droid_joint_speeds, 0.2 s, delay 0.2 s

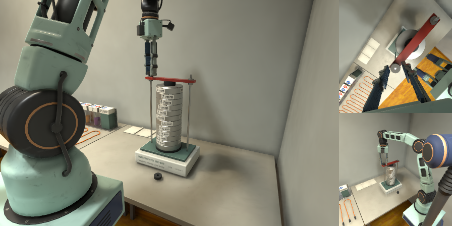R joints 18 23 32 76 -12 85 -125, 537 34 400, -1 0 -100, -68 -73 0, 43. Torso joints 344. Base. Camera -173 -297 465, 90 31 -31, 33 -94 2

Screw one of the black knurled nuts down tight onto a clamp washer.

[0.00, 0.00, 0.00, 0.00, 0.00, 0.00, 0.00, 0.86, 0.000, 0.000, 0.000, 0.00]
